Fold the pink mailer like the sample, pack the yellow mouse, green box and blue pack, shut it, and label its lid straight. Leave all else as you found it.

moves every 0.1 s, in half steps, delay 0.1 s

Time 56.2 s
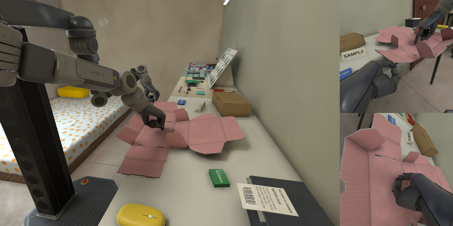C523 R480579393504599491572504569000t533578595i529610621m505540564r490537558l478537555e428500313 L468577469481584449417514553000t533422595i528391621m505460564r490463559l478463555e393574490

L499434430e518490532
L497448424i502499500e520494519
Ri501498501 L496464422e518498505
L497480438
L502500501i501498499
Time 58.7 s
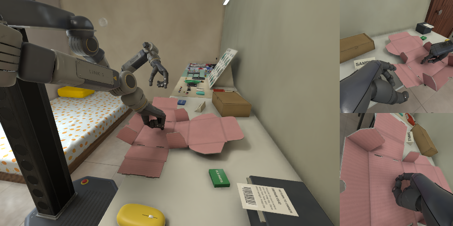C523 R480579393504599491572504569000t533578595i529610621m505540564r490537558l478537555e428500313 L479550467470579447409493542062t522485627i522394624m505423623r487440616l477456597e413558517

Lt495518496m500482499r501470500l497455497
Lt498508498m500490499r500487498
Ll500492496
Lm500497500
hold
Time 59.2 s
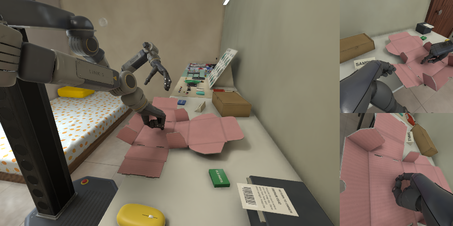C523 R480579393504599491572504569000t533578595i529610621m505540564r490537558l478537555e428500313 L479550467470579447409493542096t515512623i521394624m504394625r487394622l472396602e413558517

hold
hold
L512500484501514496500t500493501i500506501m500504500r500503499l500502501
L526502468504526491500t500484501i500517501m500512500r500511499l501508504
Ri501497502 L532504460505532488500t500485501i500516501m500513500r500511500
L532502460505532488500t500488500i500514500m500512500r500512500
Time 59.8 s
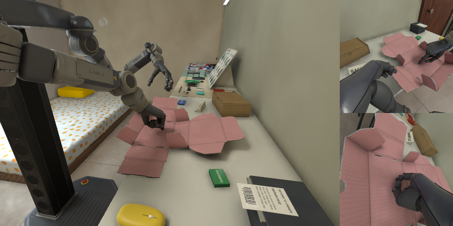C523 R480579393504599491572504569000t533578595i529610621m505540564r490537558l478537555e428500313 L482550463467581452415496553082t515501624i521406625m504402625r487401621l472401605e417556517

L530502460505530488500t500488500i500513500m500512500r500512500l500508503
Ri501496501 L530502460503530489500t500486500i500513500m500512500r500512500l500515503
Ri500495501 L530502460503532489500t500487500i500513500m500512500r500512500l500519502
L530502460505532488500t500489500i500512500m500512500r500512500l500515501
Ri501498500 L530502460505530488500t500491500i500510500m500512500r500512500l500513500
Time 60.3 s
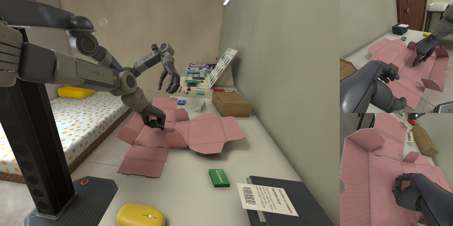C523 R481579393504599491572503569000t533578595i529609622m505540564r490537558l478537555e428500313 L492551451463587468437502578040t515481624i521428625m504422625r487422622l472423609e435547514

L528502461502530487500t500491500i500504500m500512500r500512500l500506500
L528502461502530487500t500501500m499500500l500506500e548466480
L528502461505530488500t500496499i500504500m500501500r500505500
L531502462505530488500t500500499i500499500m500501500
L528502461503532489500t500495499i500501500m500504500
